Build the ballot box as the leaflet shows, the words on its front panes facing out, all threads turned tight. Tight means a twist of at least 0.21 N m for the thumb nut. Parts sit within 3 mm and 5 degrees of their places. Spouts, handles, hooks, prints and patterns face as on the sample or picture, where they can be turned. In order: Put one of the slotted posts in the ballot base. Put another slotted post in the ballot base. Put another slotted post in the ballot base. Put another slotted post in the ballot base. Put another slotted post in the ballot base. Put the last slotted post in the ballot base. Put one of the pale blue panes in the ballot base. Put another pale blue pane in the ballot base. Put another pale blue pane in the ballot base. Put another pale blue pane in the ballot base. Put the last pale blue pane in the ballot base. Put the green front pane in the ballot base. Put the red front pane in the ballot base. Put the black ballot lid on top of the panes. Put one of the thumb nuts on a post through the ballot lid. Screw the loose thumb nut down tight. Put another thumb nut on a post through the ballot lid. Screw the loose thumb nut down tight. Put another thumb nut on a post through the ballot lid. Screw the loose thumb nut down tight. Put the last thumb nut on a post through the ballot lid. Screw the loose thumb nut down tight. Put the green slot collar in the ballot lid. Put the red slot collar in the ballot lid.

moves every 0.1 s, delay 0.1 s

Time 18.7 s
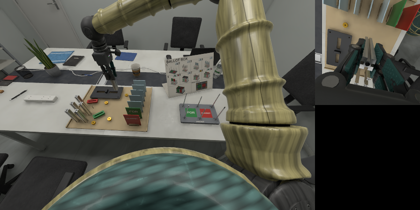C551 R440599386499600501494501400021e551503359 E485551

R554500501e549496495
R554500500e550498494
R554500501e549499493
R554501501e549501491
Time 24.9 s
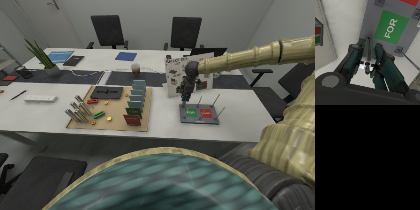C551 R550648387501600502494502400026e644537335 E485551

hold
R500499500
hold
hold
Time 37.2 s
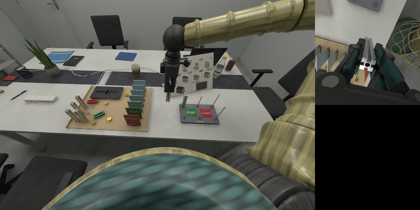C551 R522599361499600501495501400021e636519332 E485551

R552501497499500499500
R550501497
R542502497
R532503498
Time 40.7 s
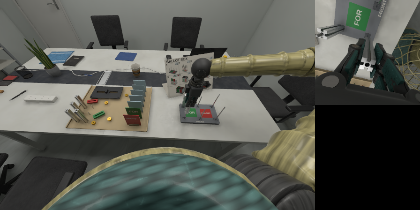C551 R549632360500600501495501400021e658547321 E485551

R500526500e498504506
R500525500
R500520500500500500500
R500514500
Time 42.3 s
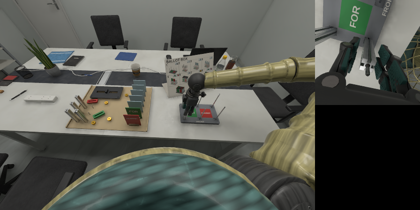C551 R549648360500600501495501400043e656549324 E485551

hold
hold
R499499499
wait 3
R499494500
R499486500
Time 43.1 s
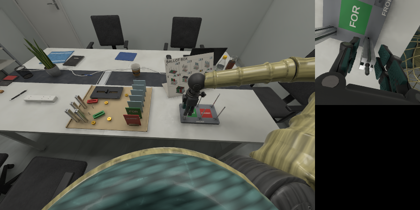C551 R549648360500600501495501400043e656549324 E485551

R499475500
R499465499
R498459500e505493490
R495461500
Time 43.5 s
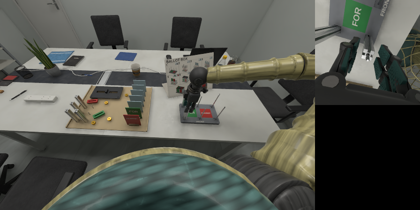C551 R548635360499600501495501400043e658546320 E485551

R485472500
R473483499
R460493499
R452498499e456470539
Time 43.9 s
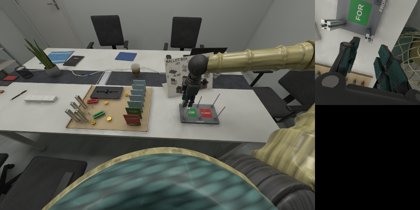C551 R540624360500600501495501400043e649535328 E485551

R448500498e450473541
R447501498e446477539
R447501498e447480535
R446501498e444484533
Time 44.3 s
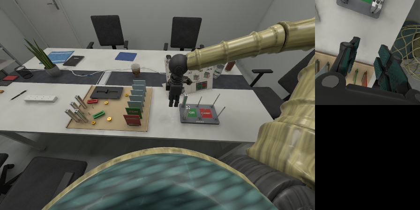C551 R517624359500600501495501400043e625524345 E485551

R446501499e444484529
R446501499e443487526
R446500499e444491523
R446500499e445494521
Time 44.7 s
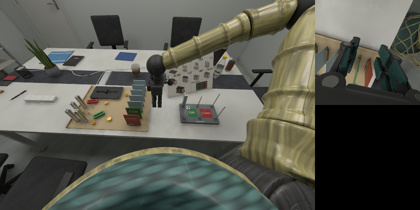C551 R494625359500600501495501400043e600518357 E485551

R446501499e445496518
R446501499e445498516
R447501499e448500513
R447501499e448502511
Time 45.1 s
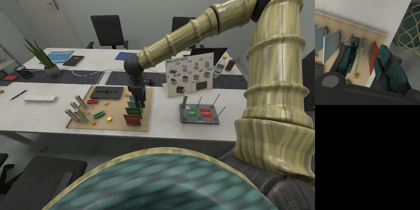C551 R471625358500600500496500400043e576516364 E485551

R447500499e447502508
R446500498e447502506
R446501499e448504504
R447501499500501500500e450506502
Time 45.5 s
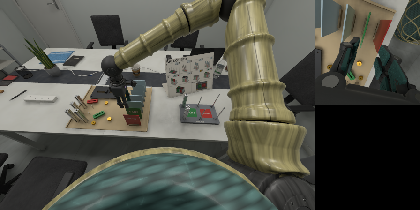C551 R447625357500600500496500400043e552517367 E485551

R447501499e451508501
R446500499e451508499
R446500499e452509497
R446501499e453509495
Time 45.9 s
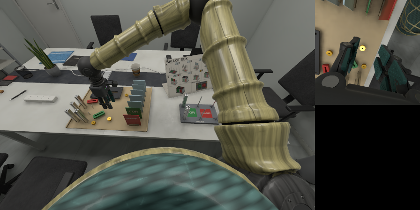C551 R423625357501600500495500400043e530521367 E485551

R447501499e454511494
R447500499e454512492
R446501499e454514490
R447501499e455515489
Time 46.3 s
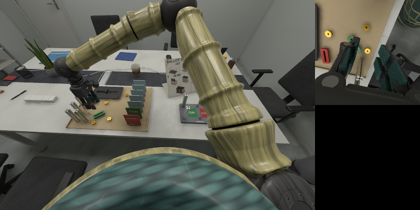C551 R400625356501600500495500400043e509526363 E485551

R450501499501500501500e458515488
R454501499e461513486
R464507499e468515489
R474512500
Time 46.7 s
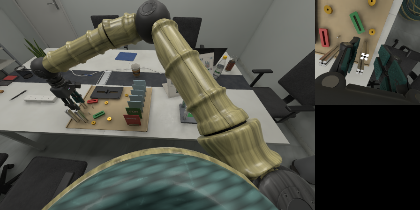C551 R379626356501600500495500400043e492533358 E485551

R486514502
R495513501
R499507500
hold
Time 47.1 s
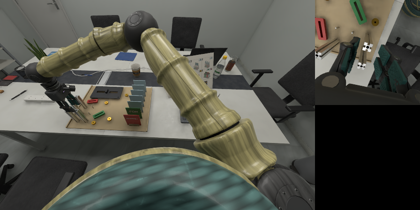C551 R374632356500600500495500400043e487537356 E485551

hold
hold
R501500501
hold
R501500501
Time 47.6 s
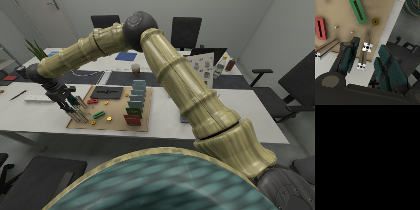C551 R374632356500600500495500400043e488537357 E485551

R501500501
hold
hold
hold
R500505499
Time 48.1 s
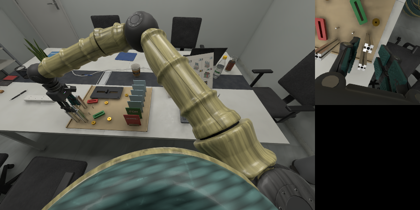C551 R374632356500600500495500400043e488537357 E485551

R500511499
R500519499e497514503
R499525499e496517503
R499528499
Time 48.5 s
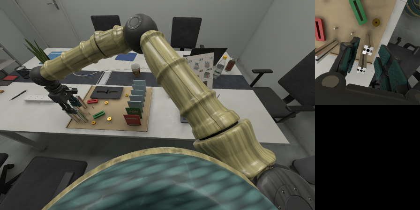C551 R374638356500600500495500400043e487542358 E485551

R499525499
R500519499
R501513500
R501506500
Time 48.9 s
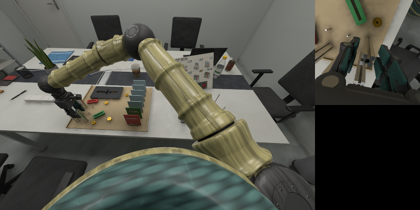C551 R374648356500600500495500400043e485546358 E485551

hold
hold
R500499500500500500460
R500500500499500500460
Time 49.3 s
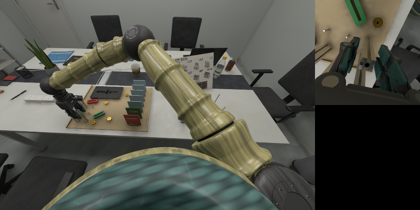C551 R374649355500600500495500400043e485546358 E485551

R500500500500500500460
R500500500500500500474
hold
hold
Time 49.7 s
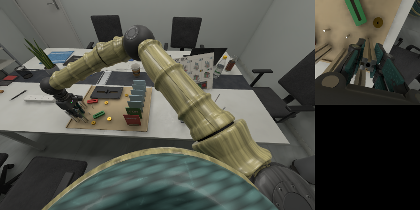C551 R374649356500600500495500400021e485546358 E485551

hold
hold
R499499499
hold
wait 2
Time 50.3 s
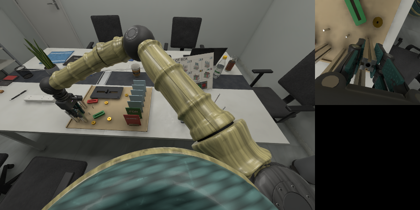C551 R373649355500600500495500400021e484546357 E485551

R500497500
R500493500
R500491500e502498501
R500491500e503498501
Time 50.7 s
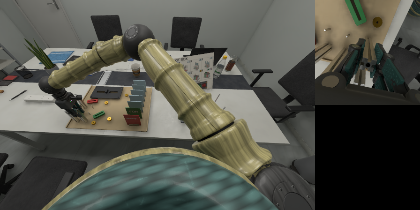C551 R374647355500600500495500400021e485545358 E485551

R500491500e502496500
R500490500e502495500
R500491499
R500491499
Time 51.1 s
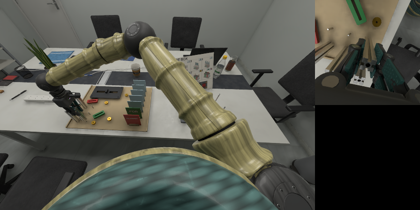C551 R374643355500600500495500400021e486543358 E485551

R500489500
R500485500
R500476500
R500465500e506483498
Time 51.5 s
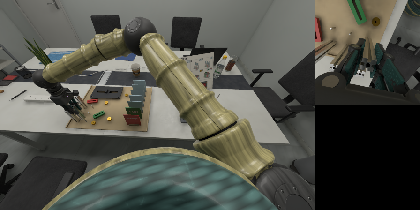C551 R374636355500600500495500400021e487538357 E485551

R500456500e508481498
R503450501e510476497
R510448502e516472498
R518451502e522472500
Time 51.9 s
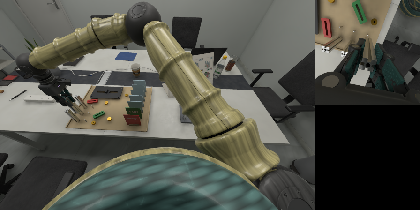C551 R376615356500600500495500400021e492528356 E485551

R530459504e531473504
R539468506e539477508
R547480507e545482511
R551490508e548486512
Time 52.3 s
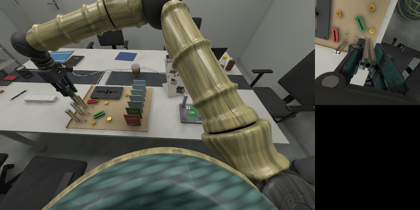C551 R391600358499600500495500400021e509517359 E485551

R554496508e550489512
R554500508e550492510
R554501509e551494508
R554501508e551496507
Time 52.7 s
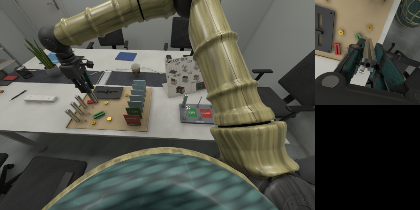C551 R415599361499600500495500400021e531513363 E485551

R554500508e551496505
R554500508e551497503
R554501508e551499501
R554502508e552500499
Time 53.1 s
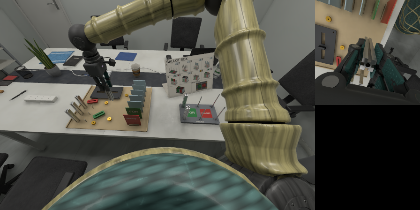C551 R438600365499600500495500400021e555512364 E485551

R554501508499500499500e552502497
R554500508e552503495
R553500508e552504493
R553500508e552505490
